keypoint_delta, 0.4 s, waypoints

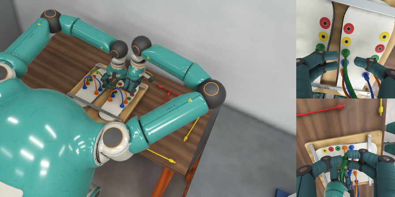R 63 823 733, -2 100 1, -54 0 -84, 5, tips 0 -13 129, 12 9 130, -12 9 130. L -12 916 811, -1 100 1, 96 1 -29, 28, tips 0 25 131, 12 -20 130, -12 -21 130. Base. Camera 1752, 12 76 64, 99 -15 0

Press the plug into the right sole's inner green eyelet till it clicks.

R532512539490501494511501497t500506497i500494497m500494497 L510455534504500497496501500t500500499i500497500m500497500 B500500500
